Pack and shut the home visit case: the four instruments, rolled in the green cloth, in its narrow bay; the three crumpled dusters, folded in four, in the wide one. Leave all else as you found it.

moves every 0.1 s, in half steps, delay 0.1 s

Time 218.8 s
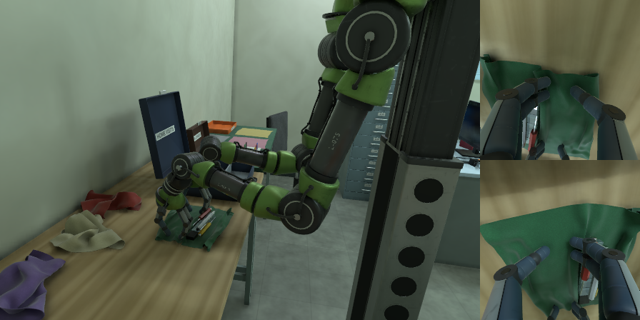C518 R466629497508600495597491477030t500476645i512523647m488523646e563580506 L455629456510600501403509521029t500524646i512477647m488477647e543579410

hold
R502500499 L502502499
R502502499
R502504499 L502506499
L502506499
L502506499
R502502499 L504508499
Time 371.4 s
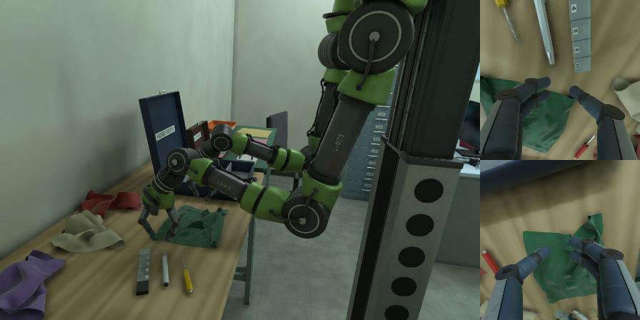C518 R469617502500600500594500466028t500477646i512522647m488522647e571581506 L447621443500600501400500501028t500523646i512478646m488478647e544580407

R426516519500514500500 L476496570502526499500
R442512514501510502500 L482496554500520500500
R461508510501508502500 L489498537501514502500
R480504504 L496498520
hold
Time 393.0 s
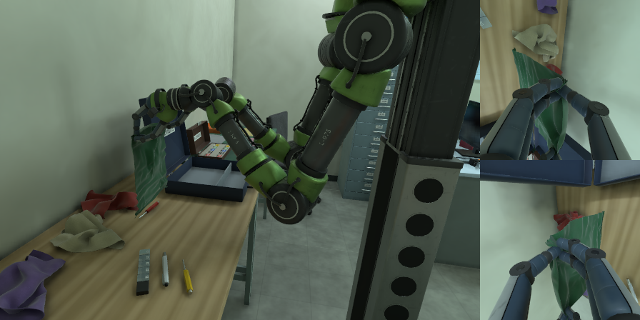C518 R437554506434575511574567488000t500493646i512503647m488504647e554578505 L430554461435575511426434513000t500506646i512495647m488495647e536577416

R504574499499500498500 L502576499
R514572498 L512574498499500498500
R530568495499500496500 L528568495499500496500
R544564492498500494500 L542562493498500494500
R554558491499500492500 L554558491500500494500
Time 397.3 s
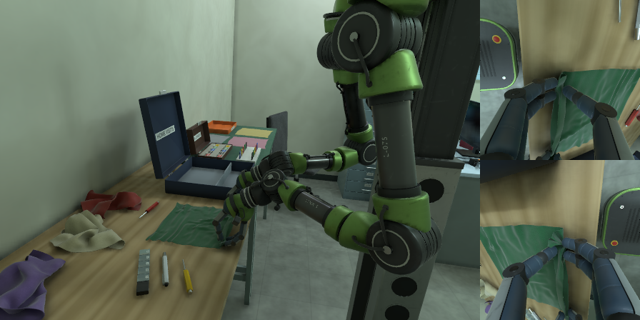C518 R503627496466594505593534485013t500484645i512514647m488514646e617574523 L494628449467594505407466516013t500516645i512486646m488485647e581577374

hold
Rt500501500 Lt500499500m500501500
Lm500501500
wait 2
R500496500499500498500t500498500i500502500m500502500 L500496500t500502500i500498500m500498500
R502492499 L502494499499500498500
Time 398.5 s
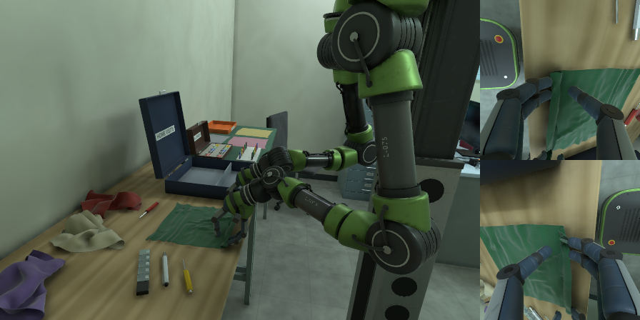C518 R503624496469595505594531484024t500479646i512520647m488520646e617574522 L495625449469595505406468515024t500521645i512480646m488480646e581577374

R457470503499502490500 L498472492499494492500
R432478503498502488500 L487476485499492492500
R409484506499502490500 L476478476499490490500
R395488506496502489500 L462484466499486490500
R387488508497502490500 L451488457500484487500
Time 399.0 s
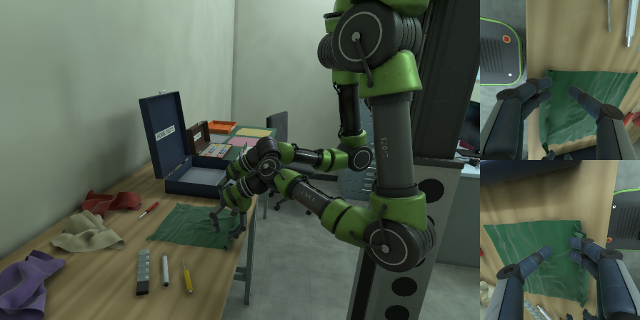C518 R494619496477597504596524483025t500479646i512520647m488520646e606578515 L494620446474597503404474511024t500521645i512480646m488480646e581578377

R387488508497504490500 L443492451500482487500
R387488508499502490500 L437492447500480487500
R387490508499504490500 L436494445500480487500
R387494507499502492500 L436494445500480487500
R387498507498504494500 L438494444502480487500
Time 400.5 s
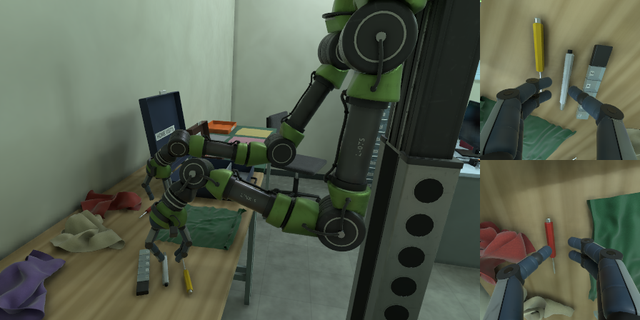C518 R428622500491600502597510478025t500479646i512520647m488520646e537571504 L460621415500600502404500471024t500521645i512480646m488480646e559582400

R490500501 L498500494500496500500
L501498497
hold
hold
R503504501 L501504502500502500500
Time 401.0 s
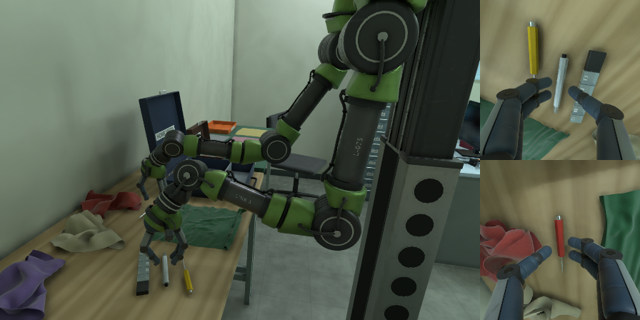C518 R425622501490599502597510477025t500479646i512520647m488520646e533569503 L458621413500600502405501468024t500521645i512480646m488480646e558582400

R501510502499500498500 L500510506
R501518502 L499520509498504501500
R499524503499502496500 L498528513498506501500
R497530505 L498532513497506499500
R497530505499502496500 L498532513497508499500
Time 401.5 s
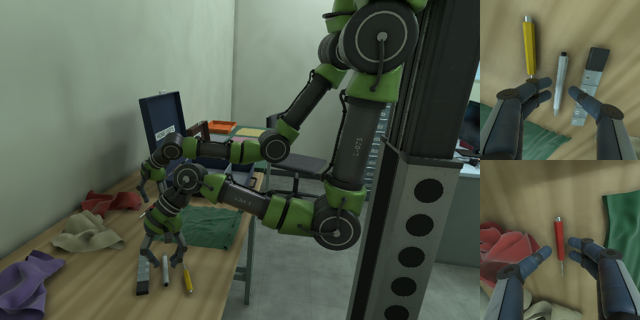C518 R424625501492600502597508476025t500479646i512520647m488520646e533568504 L457625415500600501404501471024t500521645i512480646m488480646e558582400

R497526505 L497528511
R499520503499500498500 L499522509
L500514506
L501506504501502502500
hold
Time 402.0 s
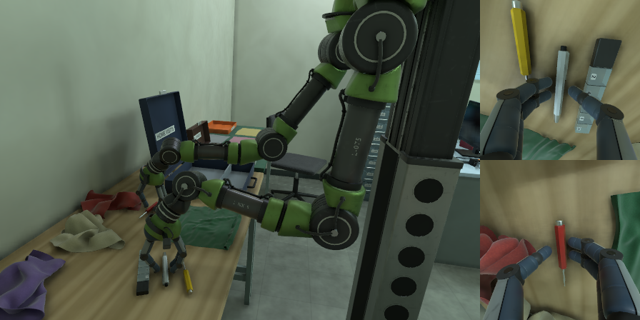C518 R423630502493600501597507476024t500479646i512520646m488520646e530567504 L457630416501600500404501473024t500521645i512480646m488480646e557582400

hold
L502498499500500500500
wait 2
Rt500505500i500496500m500496500 Lt500496500i500504500m500505500
hold
R503502501500500500500t500505500 Lt500496500i500504500
Rt500505500i500496500m500496500 Lt500496500i500504500m500505500
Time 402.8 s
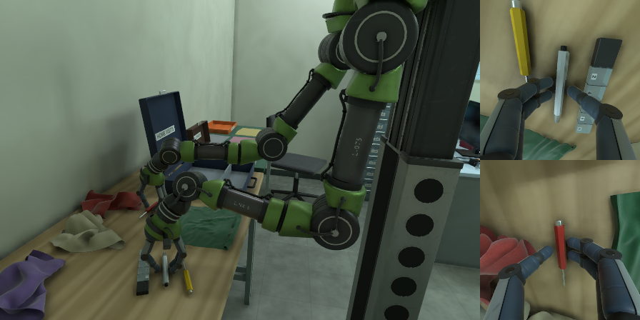C518 R424630502494600501597507476019t500482646i512518646m488518646e530567504 L457630416501600500403501474019t500519645i512482646m488483647e557582400

Rt500505500i500496501m500496501 Lt500496500i500504500m500505500
R500500500t500505500 Lt500496500i500504500m500505500
Rt500501500i500499500m500496500 Lt500496500i500504500m500505500
Rt500505498i500497499m500497499 Lt500501500i500504500m500500499
Rt500509496i500493497m500493497 Lt500499500i500501500m500502499
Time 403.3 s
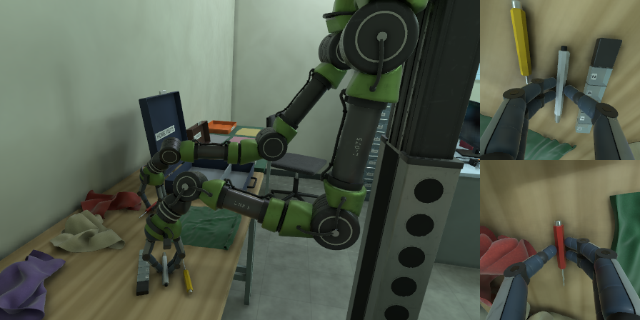C518 R424630502494600501597506476012t500486646i512515647m488515647e530567504 L457630416500600500403500474010t500515646i512487646m488487647e557582400

Rt500514494i500490496m500491496 Lt500494498i500503499m500505498
Rt500512494 Lt500488495i500506497m500509497
Rt500513494i500490496m500490496 Lt500486494i500509496m500511496
R503500501t500512495
Lm500511496
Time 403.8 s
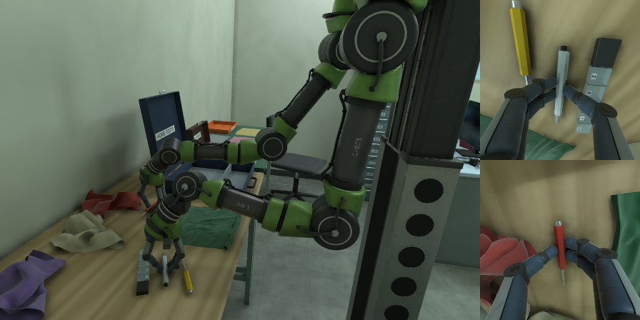C518 R423630502494600501597506476009t500488645i512514646m488514646e530567504 L457630416501600500403501474008t500513645i512488646m488488647e557582400

hold
Li500509496
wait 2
R503496501
R503492501 L503496501
R504484501 L503490501
R504476501 L503484501
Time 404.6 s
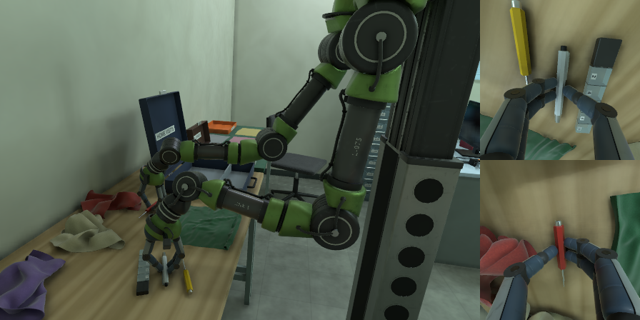C518 R424630502494600501597506476009t500488645i512514646m488514646e530567504 L457630417501600500403501474007t500513645i512488646m488488647e557582400

R508470499 L503480501
R512466498 L503478501
R525468494 L503476501
R539474490500498500500 L501476502
R558482484500496500500 L501476504
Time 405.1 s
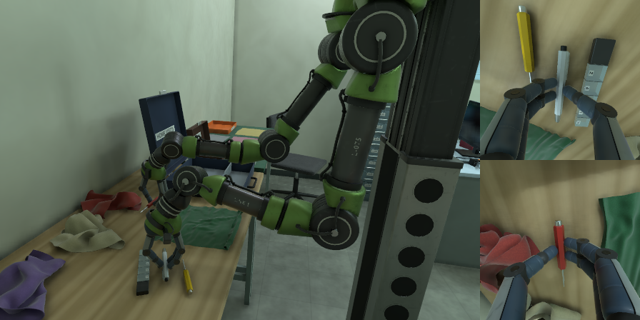C518 R427623501493600501597507476009t500488645i512514646m488514646e534569504 L457626417501600500403500474007t500513645i512488646m488488647e557582400

R574490481 L504478507500502500500
R585494477500494500500 L506482511500504500500
R591498475 L507486517500506500500
R594500472499494498500 L509490520500508500500
R592500473499494498500 L508492525500508500500
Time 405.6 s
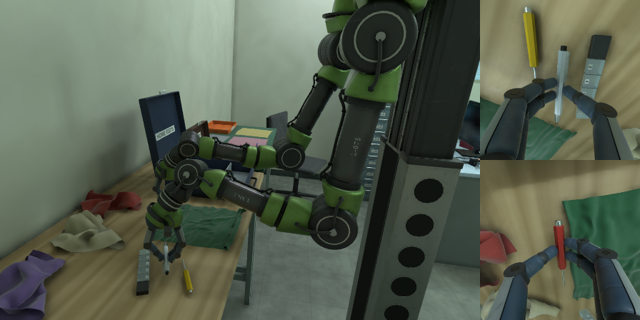C518 R441622497493600501598507479009t500488645i512514646m488514646e546575504 L457622419501600500403501476007t500513645i512488646m488488647e556582401

R592500473499494498500 L508494527500510500500
R588502474500494500500 L509496529500510500500
R579506479 L509496529500510500500
R565512481500496500500 L511496528500510500500
R544518488 L509494529500510500500
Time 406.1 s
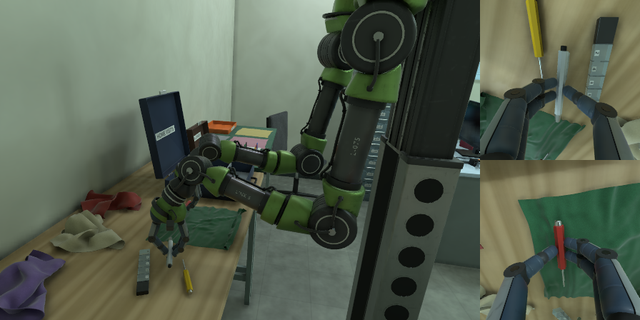C518 R458623492493600501598507483009t500488645i512514646m488514646e562580504 L459622424501600500402501483007t500513645i512488646m488488647e557582401

R529524493 L509496529500510500500
R516526497 L508496527500510500500
R510526499 L507496523502508499500
R506520498 L508496518502506499500
R504514499 L506496513
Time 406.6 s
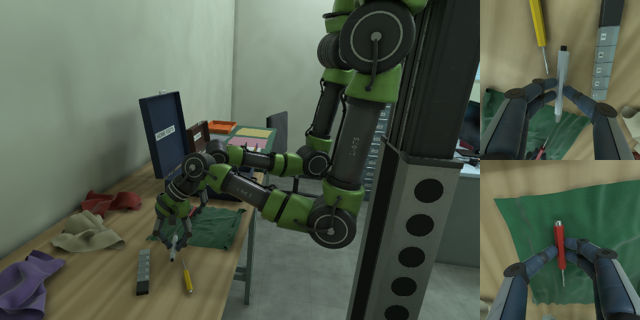C518 R463628491494600501598507484009t500488645i512514646m488514646e568581505 L460621429501600500401501489007t500513645i512488646m488488647e557582401

L504498507500502500500
hold
hold
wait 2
Rt500506498i500495498m500495498
Rt500499500i500499500m500499500
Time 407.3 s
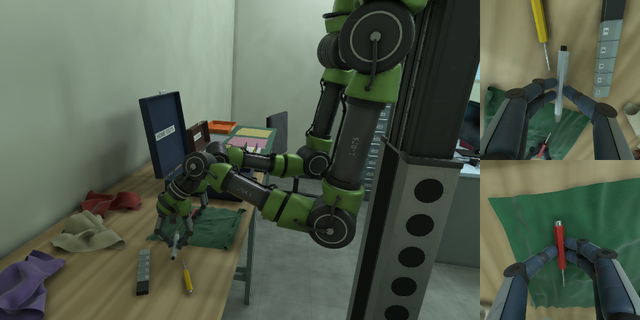C518 R463629490494600501598507484009t500488645i512514646m488514646e569581505 L461621431501600500400501490007t500513645i512488646m488488647e557582401

Rt500499500i500502500m500502500
Rt500497500i500503500m500503500 Lt500489495i500510496
Ri500503500m500504500
Rt500498500
Rt500497500m500501500
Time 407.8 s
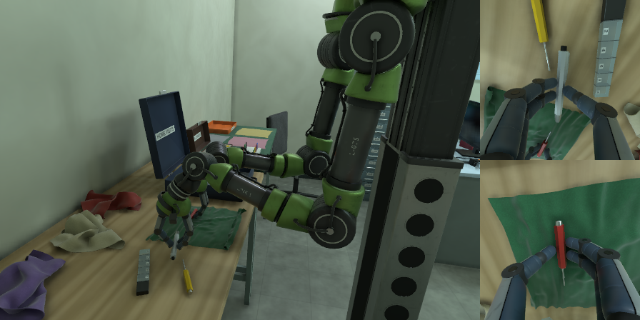C518 R463629490494600501598507484016t500485645i512517646m488517646e569581505 L461621431501600500400501490007t500513645i512488646m488488647e557582401

Rt500497500
hold
hold
Rt500499500
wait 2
R503496501t500495500i500505500m500505500 L503498501
L502498506500502500500
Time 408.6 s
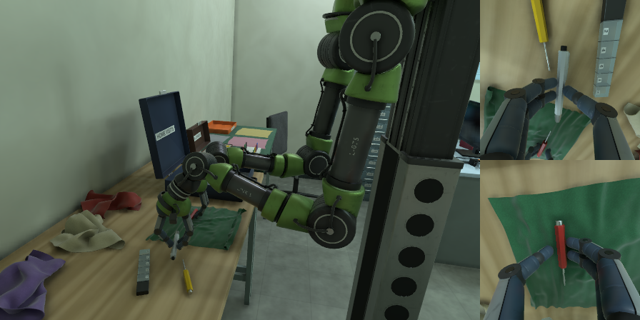C518 R463629490494600501598507484020t500481645i512518646m488518646e569581505 L461621431501600500400501490007t500513645i512488646m488488647e557582401

R503490501 L503498510
R503488501498500501500 L504498513500504500500
R503482501 L505498517
R503480501 L507498521501504502500
R502480499498500501500 L505498523501504502500
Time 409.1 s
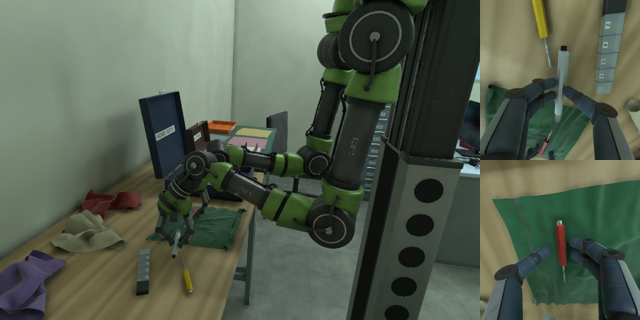C518 R463627491493600500598507484029t500476645i512523646m488523647e569581505 L461621433501600500400501492007t500513645i512488646m488488647e556582402

R502480499 L505498523500506500500
R500478500496500501500 L507500529500506500500
R501478502 L507500536500506500500
R498478507496500499500 L511500549502508499500
R493480513 L514500563503510501500
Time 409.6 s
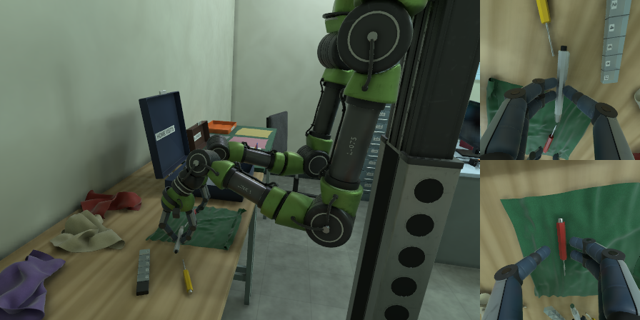C518 R463623491493600498598507484029t500476645i512523646m488523647e569581505 L462621439501600500400501496007t500513645i512488646m488488647e556582402

R487480519497500499500 L516500577504512501500
R481482527497500499500 L516502585504512501500
R478482530497500497500 L518502589504514499500
R475484533 L520502590504514499500t500490496m500512495
R475484535497500497500 L521502592504514499500
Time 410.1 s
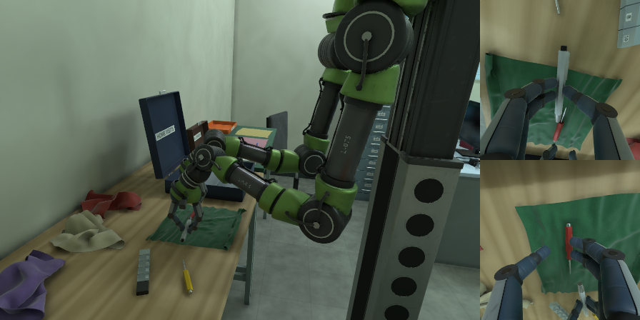C518 R460620495494600496598505483029t500476645i512523646m488523647e565581506 L465622454501600502400501504007t500513645i512488646m488488647e553581405

R474482536 L519502593504514501500
R475484535497500497500 L518502589504514501500
R475482535 L516504585504512501500
R475482535497500497500 L516508570504510499500
R474482536 L514514556502508499500
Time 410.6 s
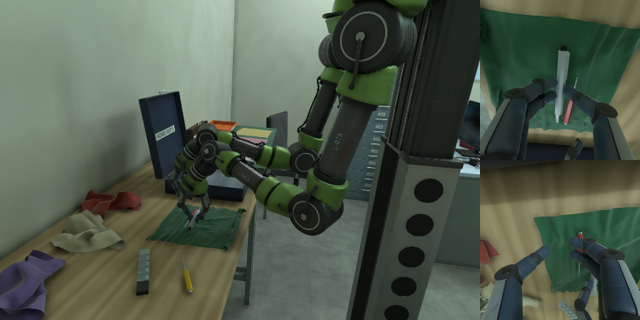C518 R455617502496600494599503483029t500476645i512523646m488523647e559579507 L468622473501600504401501514007t500513645i512488646m488489647e549580410

R474484536497500497500 L510520539500506500500
R475484533497500497500 L505526523498504501500
R476484531 L504526513496502501500
R479486528497500499500 L504526505
R486488521 L503520503
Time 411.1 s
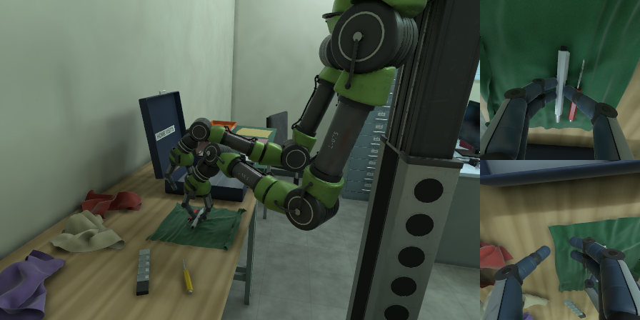C518 R449614509499600492599500483029t500476645i512523646m488523647e552577508 L470627479501600503401501517007t500513645i512488646m488489647e547580414

R492492515 L503514501
R496494508
Lt500488495i500509497m500511496
hold
L502500499498500501500
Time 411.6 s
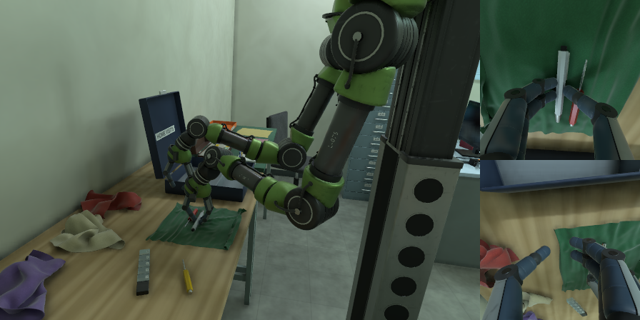C518 R447612512499600491599500483029t500476645i512523646m488523647e550577509 L470629480501600502401501517007t500513645i512488646m488489647e547580414

hold
hold
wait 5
Lt500490496i500508497m500509496
Lt500496498i500503498m500503498
Lt500503500i500497500m500497499
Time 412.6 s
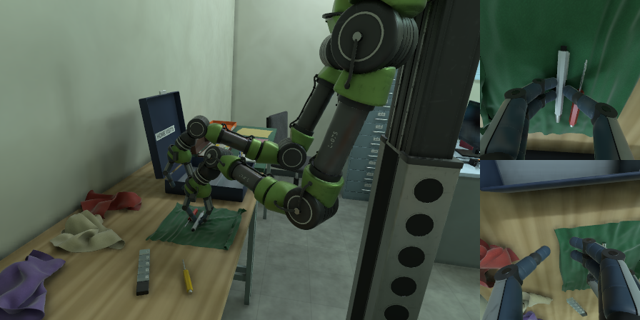C518 R447612512499600491599500483029t500476645i512523646m488523647e550577509 L470630480501600501401501517007t500513645i512488646m488488647e547580414

Lt500505501i500495500m500495500
Lt500505501m500495500
hold
Lt500501500
hold
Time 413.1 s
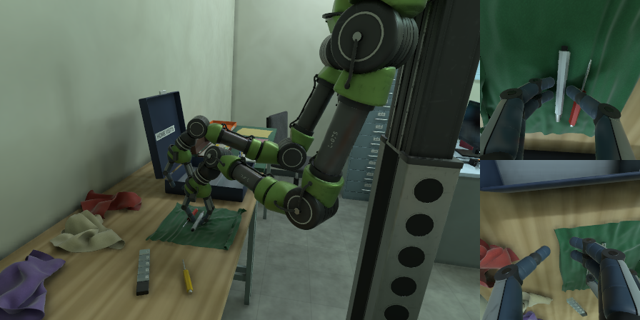C518 R447612512499600491599500483029t500476645i512523646m488523647e550577509 L470630480501600501401501517018t500518646i512483646m488483646e547580414

hold
hold
hold
L501494497t500503500i500497500m500497500
L501490497
L501482497m500498500
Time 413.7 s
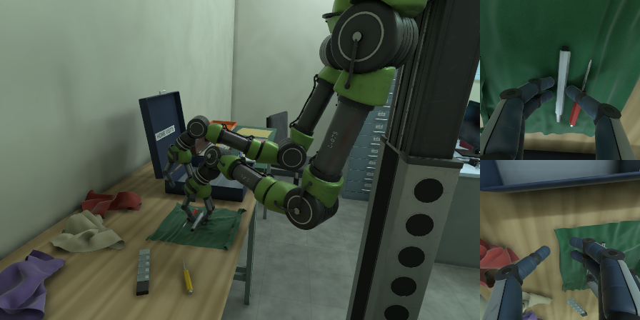C518 R447612512499600491599500483029t500476645i512523646m488523647e550577509 L470629480501600501401501517019t500518645i512482646m488482647e547580414

L503476497
L502468493500498500500
L503464484
L504466465500494500500
L506472446500490500500
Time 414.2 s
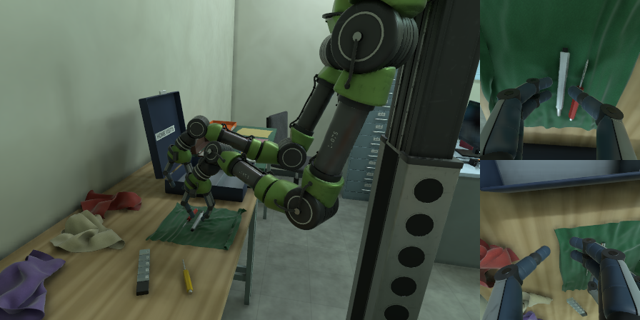C518 R447612512499600491599500483029t500476645i512523646m488523647e550577509 L470625479501600501401501517023t500521645i512480646m488480647e547580414

L506480420500486500500
L508486401498482501500
L510490386498480501500
L511490381498480501500
L510490379498480501500
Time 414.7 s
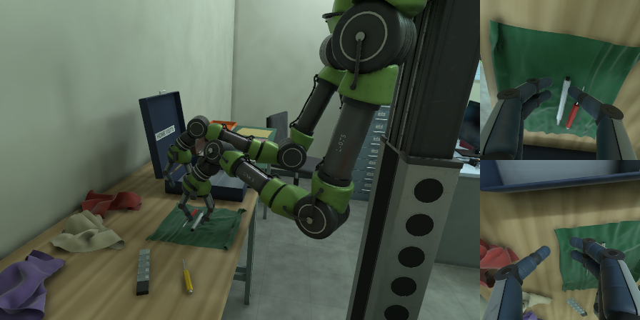C518 R447612512499600491599500483029t500476645i512523646m488523647e550577509 L471621461501600501400501506024t500521645i512480646m488480647e555582405

L510492379497478499500
R502498499 L510492379497478499500
L510494379497478499500
L508498380498478501500
L508502380498478501500
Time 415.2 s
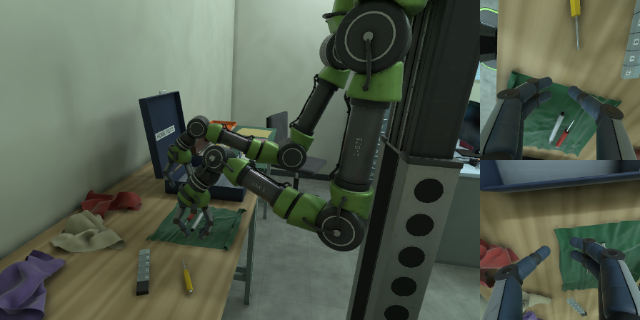C518 R447612512499600491599500483029t500476645i512523646m488523647e550577509 L472619439501600501400501492024t500521645i512480646m488480647e563582399

L508510380498476501500
L507514382498476501500
L506520393498478501500
L506524406498480501500
L505528431498486501500
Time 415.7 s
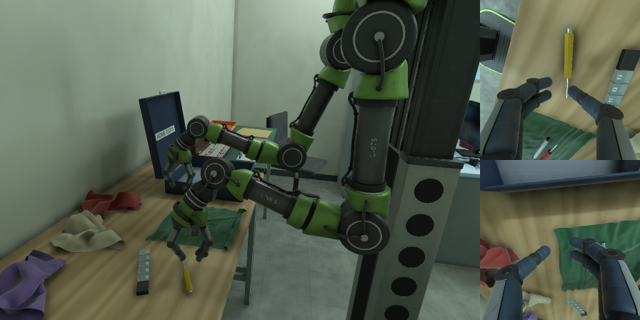C518 R447612512499600491599500483029t500476645i512523646m488523647e550577509 L474621415501600501403501476024t500521645i512480646m488480647e572581396

L504532453498490501500
R502498499 L503532476
L503530489
L501524497
L502516499
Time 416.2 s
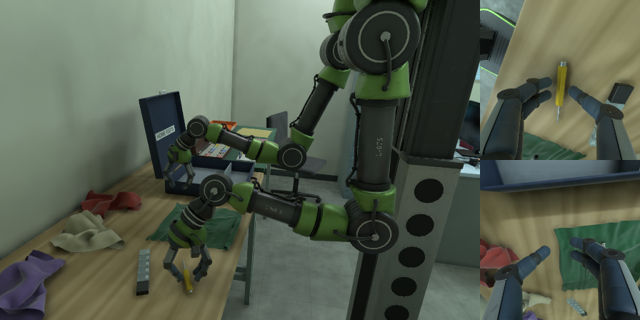C518 R447612512499600491599500483029t500476645i512523646m488523647e550577509 L474628406501600500405501470024t500521645i512480646m488480647e575581397

hold
hold
hold
Lt500496500i500504500m500504500
Lt500495500i500505500m500505500
Lm500505500
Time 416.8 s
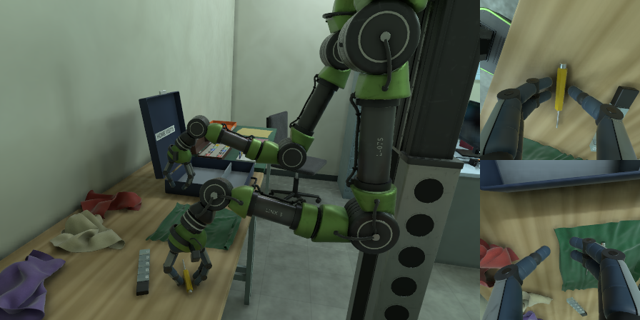C518 R447612512499600491599500483029t500476645i512523646m488523647e550577509 L474630405501600500405501469023t500520645i512480646m488481647e575581397

Lt500495500i500505500m500505500
Lt500495500i500505500m500505500
Lt500495500i500505500m500505500
Lt500499500i500501500m500501500
Lt500495497i500504498m500504498
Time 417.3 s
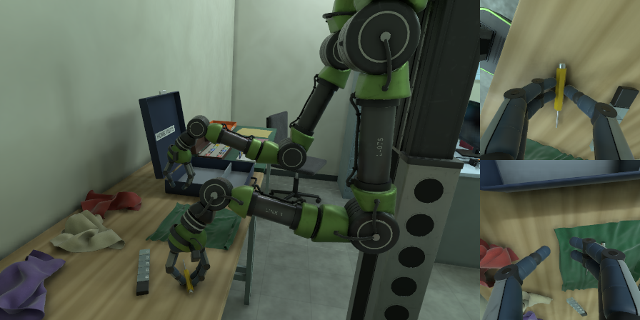C518 R447612512499600491599500483029t500476645i512523646m488523647e550577509 L474629405501600500405501470010t500514646i512486647m488487647e575581397

Lt500490495i500507496m500507496
Lt500487494i500510496m500510496
hold
hold
hold
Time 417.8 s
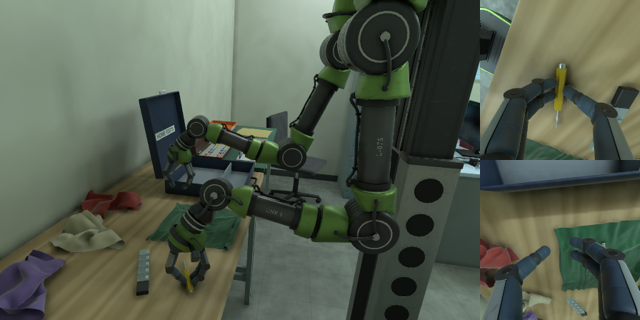C518 R447612512499600491599500483029t500476645i512523646m488523647e549577509 L474630405501600500405501470008t500513645i512487646m488487646e575581397

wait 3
L502496499
L503492501
L501484502
L501476504
L501470508
L502466514500502500500
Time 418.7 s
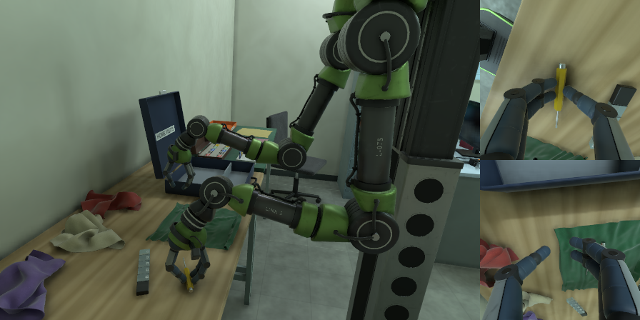C518 R447612512499600491599500483029t500476645i512523646m488523647e550577509 L474627406501600500405501470008t500513645i512487646m488487646e575581397

L501468531500506500500
L501472548500512500500
L502482573500516500500
L503488589502522499500
L505492603502524499500
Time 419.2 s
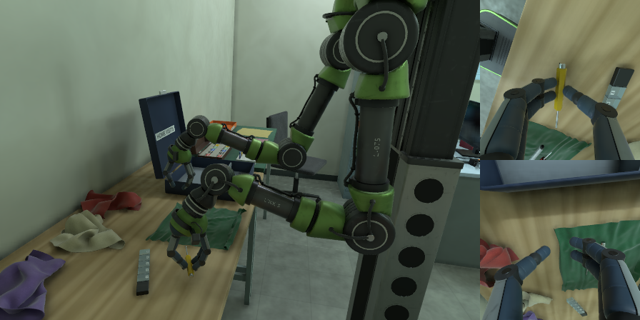C518 R447612512499600491599500483029t500476645i512523646m488523647e550577509 L474622413501600500403500474008t500513645i512487646m488487646e573581396

L505494608503526501500
L503494610503526501500
L503496610502526499500
L506496611504526499500
L508498611504524499500
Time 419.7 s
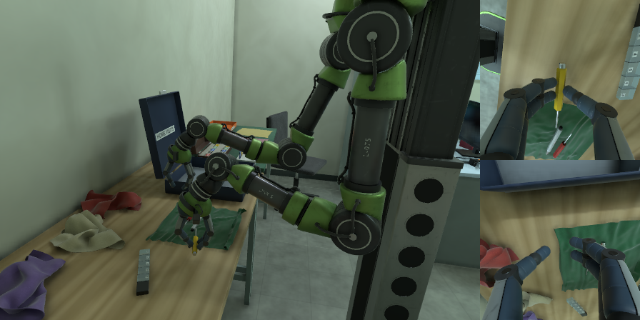C518 R447612512499600491599500483029t500476645i512523646m488523647e550577509 L474621434500600500400500492008t500513645i512487646m488487646e567582397

L510500610502522499500
L512504610502520499500
L512504610502520499500
L512508605502518499500
L511510595503516501500
